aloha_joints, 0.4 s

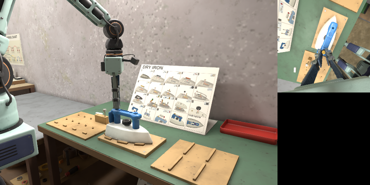R joints -28 21 -46 118 20 49 22, 425 -84 986, 0 0 -100, -79 -62 0, 13. Torso joints 368. Base. Camera -101 -629 1204, 75 62 -23, 63 -78 -2
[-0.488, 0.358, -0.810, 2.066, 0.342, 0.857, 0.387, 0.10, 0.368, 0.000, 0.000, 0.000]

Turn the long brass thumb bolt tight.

[-0.645, 0.437, -1.017, 2.066, 0.483, 0.897, 1.206, 0.00, 0.369, 0.000, 0.000, 0.000]
